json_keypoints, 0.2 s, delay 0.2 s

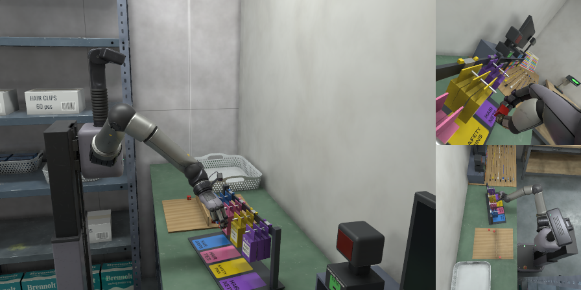R 452 -495 174, 26 -12 -96, 17 -97 16, 13, tips 12 26 104, 20 51 106, 5 51 105, -9 36 47. Base. Camera 207 -1529 721, 21 94 -26, 98 -21 1
{"arm": {"points": [421.2, -480.9, 289.1, 449.1, -479.0, 171.3, 454.7, -510.7, 176.6], "thumb": [12.5, 25.8, 104.0], "index": [19.8, 50.9, 105.5], "middle": [4.6, 51.3, 104.8], "ring": [-8.9, 35.6, 46.7]}, "base": [0.0, 0.0, 0.000]}

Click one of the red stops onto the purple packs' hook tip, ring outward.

{"arm": {"points": [442.3, -574.2, 305.3, 471.8, -579.8, 188.7, 475.2, -599.2, 192.2], "thumb": [14.8, 46.8, 95.8], "index": [18.0, 39.2, 101.4], "middle": [4.4, 42.4, 100.1], "ring": [-8.9, 35.3, 47.4]}, "base": [0.1, 0.0, 0.000]}
